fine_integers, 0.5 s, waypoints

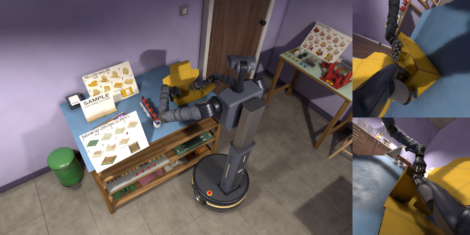R 571 -81 837, 0 52 -85, 13 85 52, 28, tips 50 105 75, 27 143 97, 4 154 102, -18 145 97, -40 123 85. L 602 135 873, 36 -11 -93, 12 99 -7, 24, tips 16 -30 123, 21 -69 125, 4 -70 124, -12 -67 122, -28 -69 109. Base. Camera -803 984 2397, 58 -35 -74, -52 -85 0
57129,-8076,83682,-1856,-29831,-8360,2813,4974,10541,7458,2684,14338,9676,442,15370,10154,-1788,14479,9689,-4015,12343,8459,60247,13457,87314,1451,27636,-1306,2378,1575,-3049,12322,2071,-6881,12519,402,-6973,12442,-1249,-6714,12169,-2803,-6940,10920,0,0,0

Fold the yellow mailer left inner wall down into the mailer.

56635,-7996,82131,-2104,-29747,-7983,2897,5275,10448,7464,2662,14391,9647,484,15327,10162,-1787,14512,9665,-3949,12366,8344,60382,13521,87136,1424,26986,-1238,0,1736,-4885,11798,2083,-5805,12290,403,-6556,12393,-1248,-6445,12169,-2710,-6653,10920,-1,0,-2
